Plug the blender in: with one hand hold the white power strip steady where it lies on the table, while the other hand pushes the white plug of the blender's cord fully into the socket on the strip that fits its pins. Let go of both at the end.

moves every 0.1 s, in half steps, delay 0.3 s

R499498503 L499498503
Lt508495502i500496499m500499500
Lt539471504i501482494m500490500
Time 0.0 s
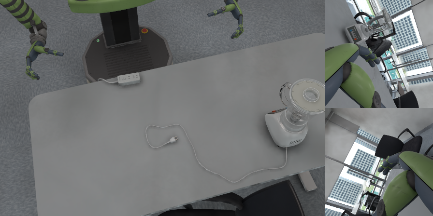C560 R377785468574492433434509425118t515472641i523610644m506610644e328701531 L561774512436500423426473562118t515527641i523390644m506390644e560683603

Lt569432490i502470487m499465495
Lt565397465i503456473m498457490
Lt520385445m498452478
Lt481412452i502481484m499473484
Li501493492m500485488
Lm500494493
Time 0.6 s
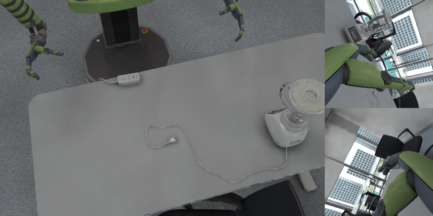C560 R377784468574492433434509425118t515472641i523610644m506610644e328701531 L561774512436500423426473562093t584467633i525359631m505358640e560683603

Lt491495498
Ri499500500m500498500 Lm500497497
Ri497500500m499475497
Ri495500500m498441479
Ri493500500m500431451
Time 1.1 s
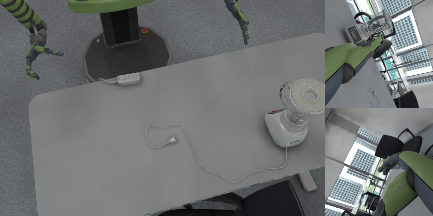C560 R377784468574492433434509425118t515472641i523610644m506610644e328701531 L561774512436500423426473562031t565379585i527338612m504327620e560683603

Rm502451448
Rm502480460
hold
Rm500499492
Rt500501500i500499500
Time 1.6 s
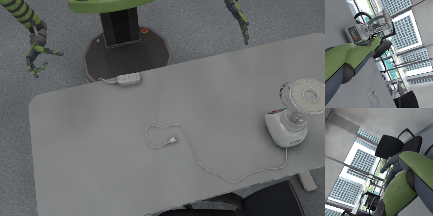C560 R377784468574492433434509425087t515472641i516610644m506538600e328701531 L561774512436500423426473562031t563378585i527338612m504326619e560683603

R511502495499498503500t500506502i500494500m500500498 L498500501498504496500
R528506484499494507500t500511502i500488500 L494504502498508490500
R552512469500488515500t500511504i500488500 L491510504498514481500
R573516456502484519500t500512501i500488500 L486514504498518475500
R588518447501480523500t500510500i500488500 L483518505498524470500
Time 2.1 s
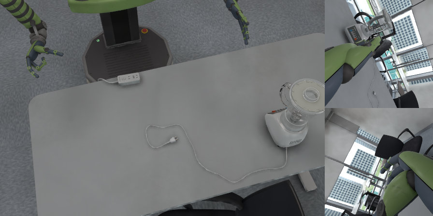C560 R377785468574492434434509425082t515474641i515609644m506534582e329701531 L561774512436500424426473562031t563378585i527338612m504326619e560683603

R599522442501478528500t500506498i500488500 L480520504497528467500
R606522437500478530500t500505499i500488500 L478520505498530464500
R610524436500478530500t500506501i500488500 L476520504497530462500
R609524434502478530500i500488500 L476520504497528462500
R607524435502476530500t500508499i500489500 L476520504497528462500
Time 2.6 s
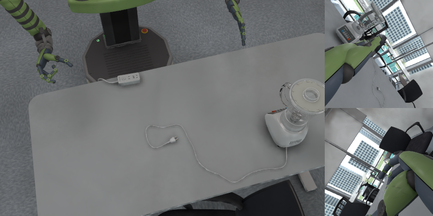C560 R393789459582503443443501418055t515491644i515588644m506534581e335702525 L558778513427511433432487572031t563378585i527338612m504326619e562685601

R610524436502476530500t500506500i500495500 L476520504497530462500
R610522436500476530500t500509501i500497500 L476520504497530462500
R610524436500478530500t500512501i500499500 L476520504497530462500
R610522436500478530500t500501500i500498500e578510469 L474520505498530464500
R610524436502478530500t499502500i500495499m500499497 L472518505498530464500
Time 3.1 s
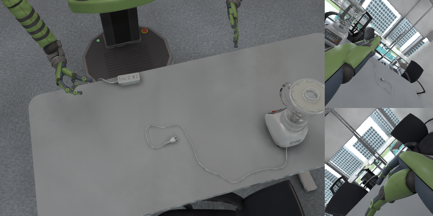C560 R416795445588522458459490409040t515498645i515572644m506534581e348704517 L552783514420531449448505585031t563378585i527338612m504326619e562686599

R611522435502476530500t499503500i500499500m500499500 L471518504497530462500
R611524435502476530500t499503501i500499500 L472520505497530462500
R611522435500476530500t499505501i500499500m501500498 L471520504497530462500
R611522435500478530500t499504500i500502500m500499501 L471520504497530462500
R611522435500478530500t499503500i500498499m500499499 L471518504497528462500
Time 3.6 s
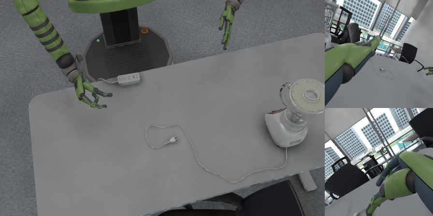C560 R442803431587543475480484403029t516507646i515568643m506534580e366708509 L546790516422554467474519595031t563378585i527338612m504326619e559685596

R613524434500478530500t499501499i500502500m500499501 L469518504497528462500
R614524436500476530500t499502500 L469520504498528464500
R600524444500480526500 L472518505497526467500
R580522457500486520500 L476514506497522473500
R558522469500490515500 L481510506500518478500
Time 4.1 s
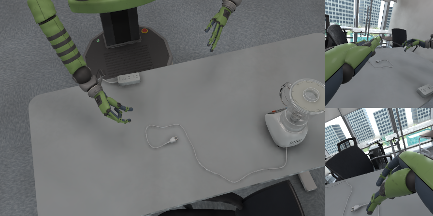C560 R463808419580560488499482402027t516509646i515568643m506535580e379715504 L542795517433571480498525597031t563378585i527338612m504326619e557683595

R553520477499490513500 L482508503499516483500
R550524479498492512500 L484508503499514483500
R543526479499494507500e475626478 L484508503499512483500
R535528481498496505500e478628483 L486508504499512483500
R530532483500498504500e489624489 L484508504499512483500
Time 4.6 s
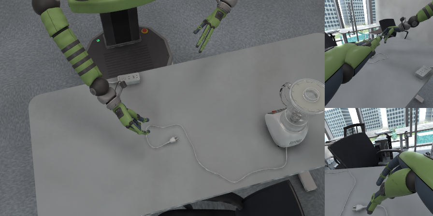C560 R481814410570571498514484402028t516510646i515570643m506535580e386731499 L538799518446583489518525595031t563378585i527338612m504326619e554681594

R531532487500498504500e520596496 L486508504497514484500
R536544493 L482510503497514484500
R539556499 L480512504498516479500
R536562502498498501500 L480512504500516478500
R529556503 L484510504498514481500
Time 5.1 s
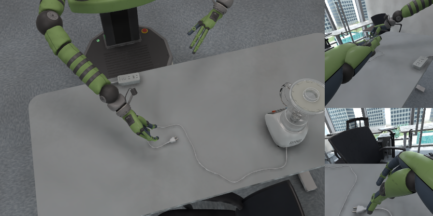C560 R489822406566575500518485403028t516510646i515570643m506535580e385757496 L535802519456590493531522592031t563378585i527338612m504326619e551680593

R519538503 L488506503499510487500
hold
R503504503
hold
hold
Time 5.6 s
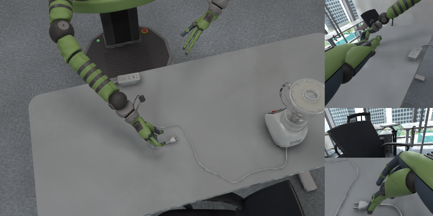C560 R496833405565576501519484403028t516510646i515570643m506535580e392768497 L533805520467594496543519588031t563378585i527338612m504326619e549678592

hold
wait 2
R498494505 L497496503
hold
R498494505
hold
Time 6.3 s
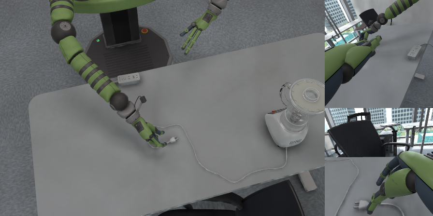C560 R496834405565576501519484403028t516510646i515570643m506535580e393768497 L532805520468595496543518588031t563378585i527338612m504326619e549678592

hold
R503502507t499502500i500499500
R509508511t499503500i500498500
R518516516500498500500t499504501i500497500m500499497
R523522518t499501500i500501500m500499501
R528526519t499504501i500498500m500499499
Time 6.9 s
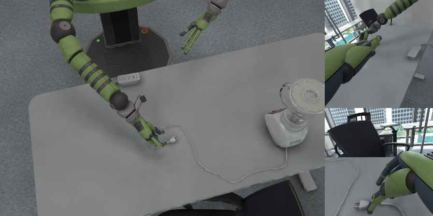C560 R496834406565576501519484403028t516510646i515570643m506535580e393767497 L532804520468595496543518588031t563378585i527338612m504326619e549678593

R529528518500498500500t499501500i500501501m500499501
R529530512t499502500i500498500
R521530504t499502500i500497499m501499497
R513524499t499503500m501499496
R508518499t499501499i500502500m500499501
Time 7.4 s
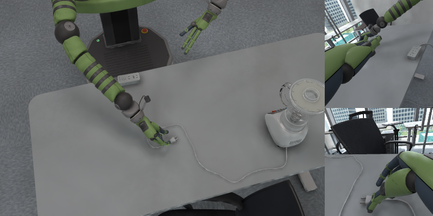C560 R502839409565576502521484403024t516512647i515568644m506535580e398771498 L532804520468595496543518588031t563378585i527338612m504326619e549678593

R504510500t499501500m500499501
hold
Rt499501500m500498501
hold
hold
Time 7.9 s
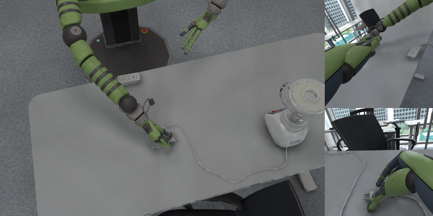C560 R505844409565576502521485403024t516512646i515568643m506535580e402777500 L532805520468595496543518588031t563378585i527338612m504326619e549678593

R499502503
R501506502
R501506502
hold
hold
Rt498502500
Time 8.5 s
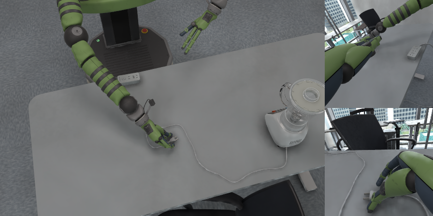C560 R505845408565576502521484403025t516512646i515569643m506535580e404779501 L532804520468595496543518588031t563378585i527338612m504326619e549678593

hold
Rt498503500
hold
Rt497503500e504498500
Rt497503500e506492499
Re510486498
Rt497503500
Rt497503500e511486500
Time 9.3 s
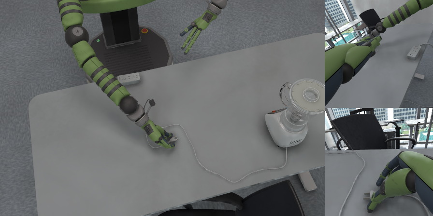C560 R505845408565576502521485403024t516512646i515569643m506535580e404779501 L532805520468595496543518588031t563378585i527338612m504326619e549678593

hold
Re511488500
Rt498505500i500497500
R498498501t499505500i500496500
R497496503
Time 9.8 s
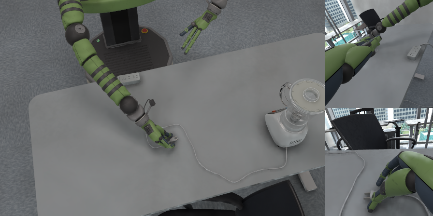C560 R505845408565576502521485403024t516513646i515569643m506535580e405776501 L532804520468595496543519588031t563378585i527338612m504326619e549678593

Rt499505500i500496500
Rt499505500i500496500
Rt499505500i500496500
R498496501t499505500i500496500
Rt499505500i500496500
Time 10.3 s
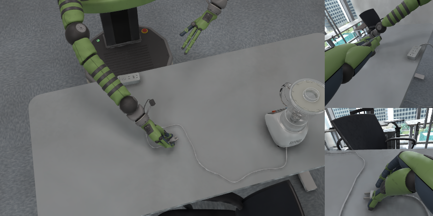C560 R505845409565576502521485403017t516517647i515564643m506535580e406774501 L532805520468595496543518588031t563378585i527338612m504326619e549678593

R499496503t499505500i500496500
R499496507499504498500t499505500i500496500
R500496515499508498500t499505500i500496500
R499498524500512500500i500495500
R492498527500516500500t499504500i499500500e537404500
